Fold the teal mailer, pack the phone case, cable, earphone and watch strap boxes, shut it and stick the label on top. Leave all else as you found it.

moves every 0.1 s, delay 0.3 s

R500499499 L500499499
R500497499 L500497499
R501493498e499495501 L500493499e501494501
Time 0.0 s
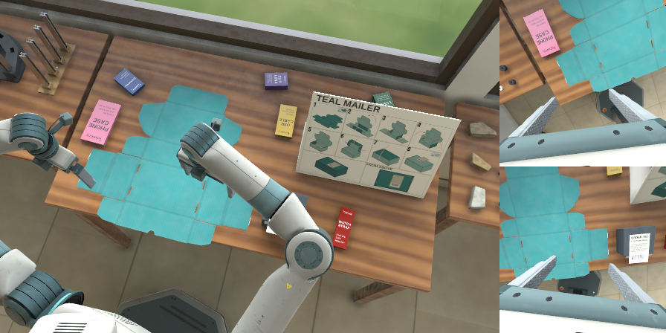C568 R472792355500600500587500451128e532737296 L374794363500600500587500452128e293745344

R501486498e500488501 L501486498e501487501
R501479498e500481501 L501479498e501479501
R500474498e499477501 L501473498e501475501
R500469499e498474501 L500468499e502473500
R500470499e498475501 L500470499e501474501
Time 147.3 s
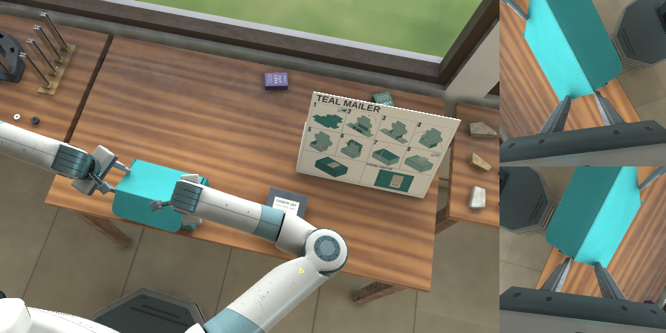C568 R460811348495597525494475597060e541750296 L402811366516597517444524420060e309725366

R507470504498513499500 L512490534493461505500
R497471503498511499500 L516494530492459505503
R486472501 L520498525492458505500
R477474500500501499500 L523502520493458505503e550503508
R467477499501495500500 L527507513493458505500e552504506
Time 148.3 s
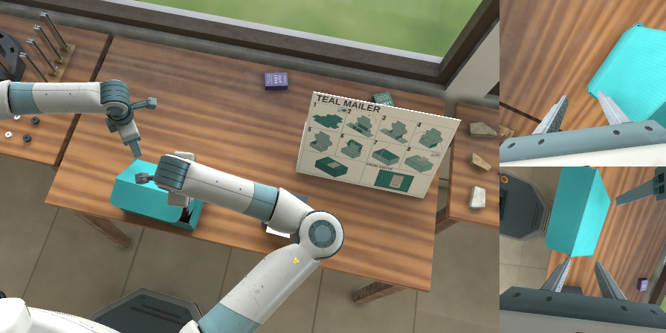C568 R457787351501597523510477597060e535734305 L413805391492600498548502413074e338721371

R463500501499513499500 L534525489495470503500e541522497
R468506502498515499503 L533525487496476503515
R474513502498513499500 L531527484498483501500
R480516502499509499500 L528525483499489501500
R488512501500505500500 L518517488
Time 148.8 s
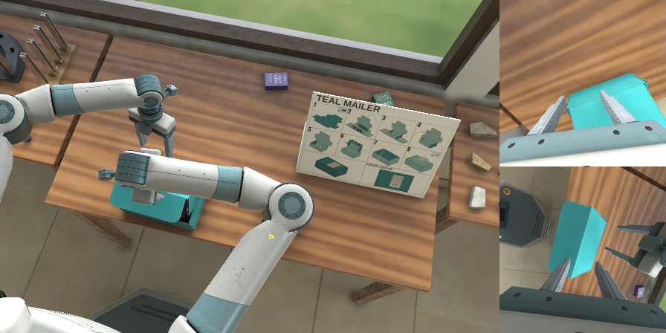C568 R438784351503597522515478596060e518730318 L429815390491598481590500455085e358730371

R494505499 L508507493500498500500
hold
hold
hold
L500499500
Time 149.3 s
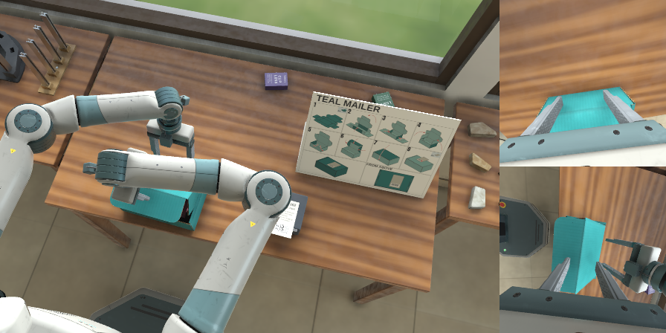C568 R430789352507598520528479594063e508732325 L439825384492597477596501471100e368738369

hold
hold
hold
R500507499500499500500 L498502496500500499500
R500514499 L497504493
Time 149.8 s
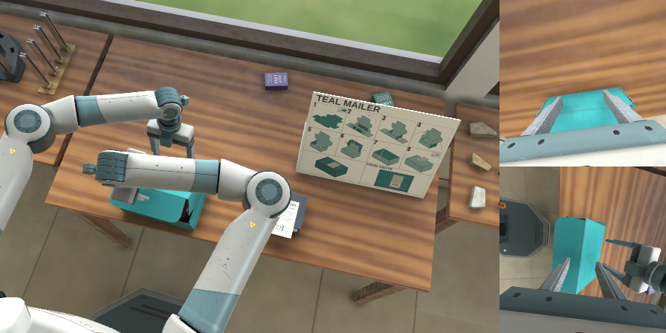C568 R430789352506598520528479594063e509732325 L440825384493597477596501472100e368738369

R500516499 L497505492
R499513499 L498504492
R499513497
R499516495500500500495
R499518497
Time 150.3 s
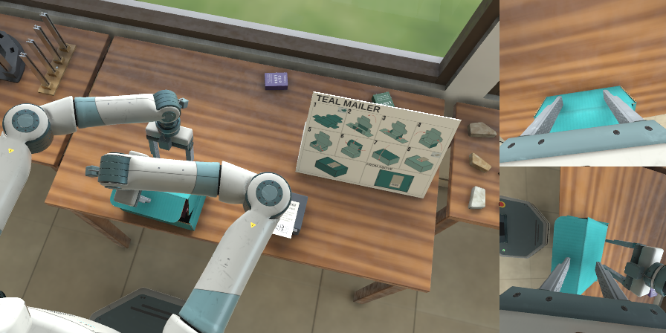C568 R430794352506598520527479594063e509735324 L439826382493597477596500471100e366738369

R500519500 L499500499
R501517503
R501516504
R502512506
R502511506
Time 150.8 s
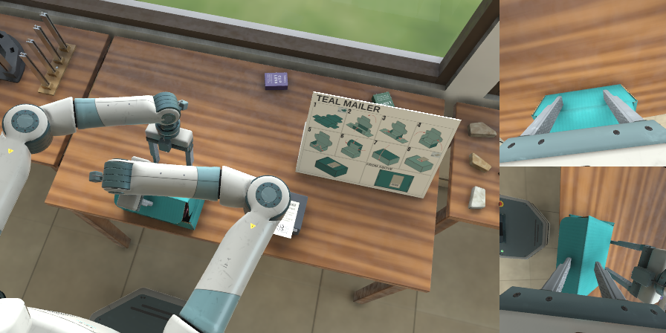C568 R430800351506598520527479594059e509740324 L439827381493597477596500471100e366739369

R502513505
R501516503
R500517500
R500516498
R499516498e501508499
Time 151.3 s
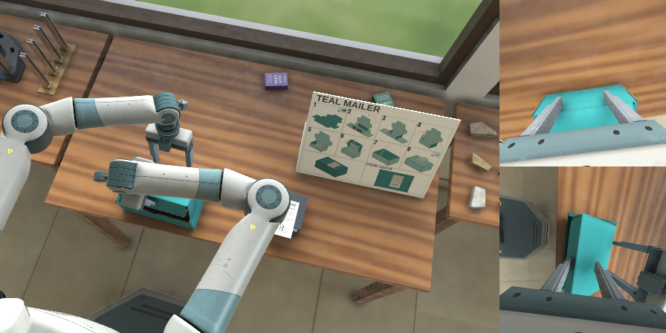C568 R431807354506598519527480594059e509744324 L439827382493597477596500472100e366739369

R499516497501500500505
R498516493498500501500
R497516489494500501519
R496514487492500502500
R496512486491499502534
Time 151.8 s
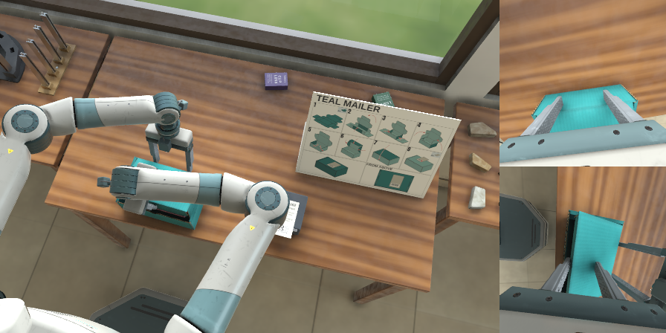C568 R430814353506598520528479594060e509748324 L439827382493597477596500472100e366739370

R496511487492499503500
R498510491493500502533
R499508496
R499508497497500501500
R499507498
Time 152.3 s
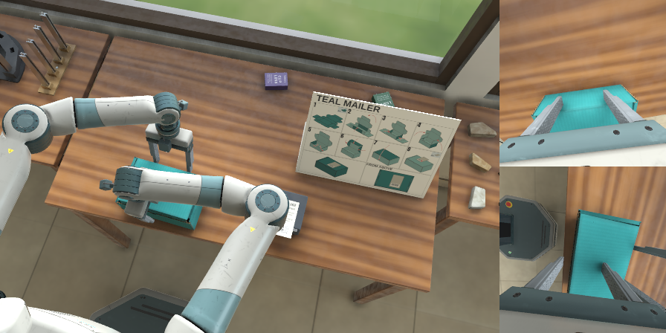C568 R429820348503599510527490596102e509753323 L439827382493597477596500472100e366739370

R500505498499500500500
hold
R500502498499500500503
hold
R500502499 L500499499
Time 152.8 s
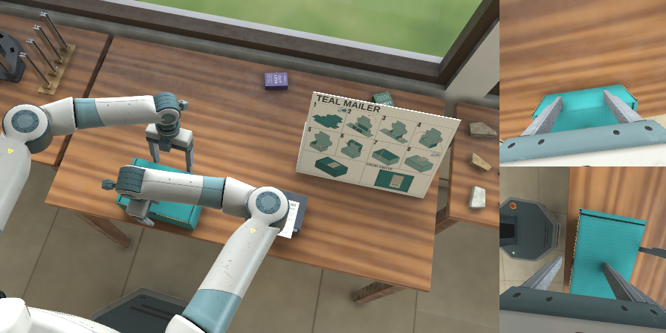C568 R429822347502600508528492596102e510755322 L439827381493597477596500471100e366739370

hold
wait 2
R502488499e500502499 L498482509501498500500e500489500
R504473498e504483500 L495466519503497499495e497479500
R508462497 L487459528506494499500e486473502
R512460494500500500489 L478465530508492499480e477477503
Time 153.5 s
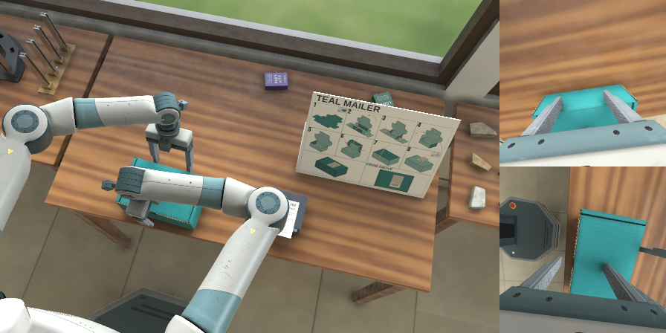C568 R429822347502600508528492596105e510755322 L439827381493597477596500472100e366739369

R518463493 L470473534510490498500e469480504
R524466493500500500460 L465478536511489498460e464481503
R528469492500500500460 L463481537512488498460e463482502
R529471492500500499485 L464482534512488498460e465485501
R520480493 L476487523508492499464e479491500
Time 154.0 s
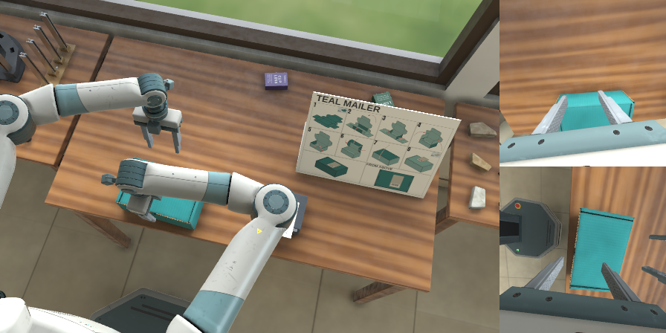C568 R433808346502600507528493596094e514746321 L432813394497599485598500481076e357728371

L488493510
R502498498499500500500 L497498502501499500500
hold
hold
hold
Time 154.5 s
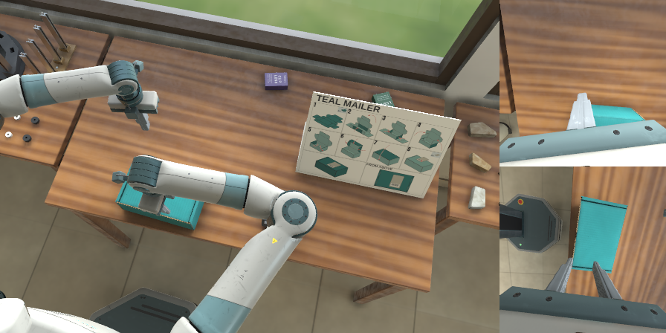C568 R443798343502600507528492596050e523739315 L419806406500600499600500495000e344721371

hold
hold
B499500499
B492499492
R500499499 B478497479
B463496465
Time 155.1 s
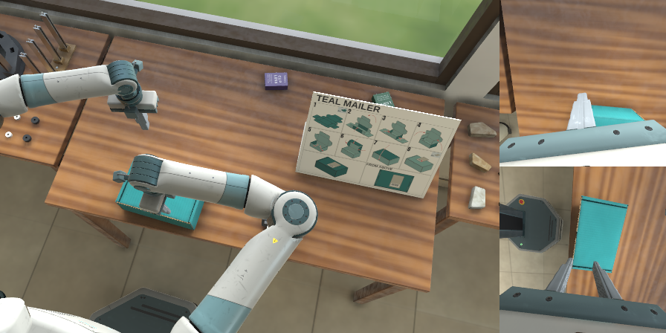C568 R444798343502600506528493596050e523739315 L419806407500600500600500496000e343721371

B451495454
B445494448
B445494448
B451495453
B461497461
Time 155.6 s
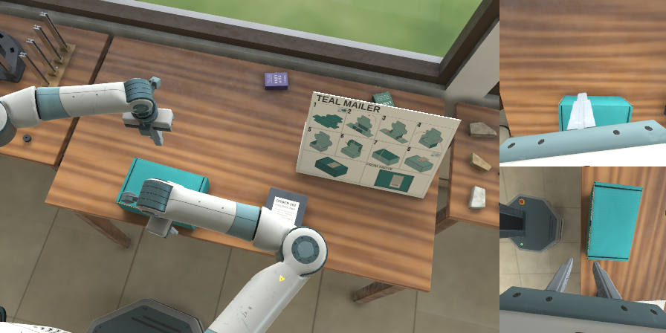C568 R452798324503600506537494593050e528738287 L434806389501600499599499486000e354720361

B474498474
B489499489
hold
hold
hold
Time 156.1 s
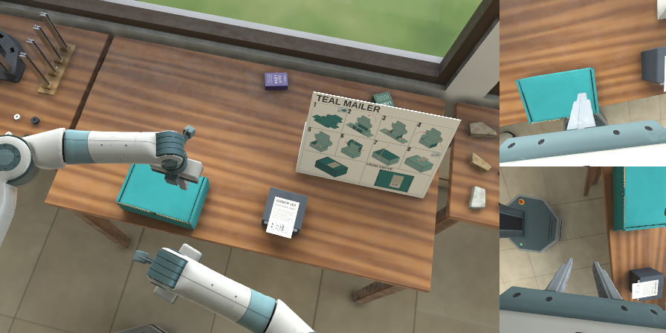C568 R460797289503600506551493586050e530739242 L453806356500600500595500470000e371721342

hold
hold
hold
hold
L500500500
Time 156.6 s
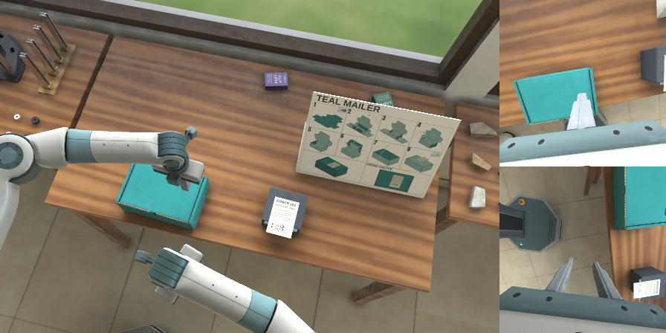C568 R461798290503600505552494585050e530739241 L453807357500600499595500470000e370721342

hold
hold
R525500509513497494500
R550501521526494489500 L499499499
R568501527535492485500
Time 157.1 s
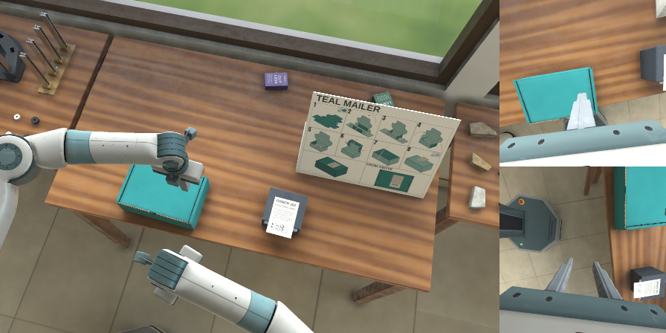C568 R461798289503600506552493585050e530739241 L453806357500600500595500470000e370721342

R571499528537492484500
R570497528538492484500
R568495529537491484500
R564498527535492484500
R560502526533492485500
